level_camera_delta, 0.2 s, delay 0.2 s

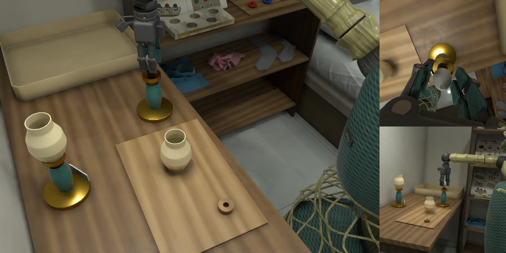R -119 597 879, 0 100 0, 16 0 99, 47. Base. Camera 1597, 0 70 71, 100 0 0

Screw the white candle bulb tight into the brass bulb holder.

R501501500500401499500 B500500500
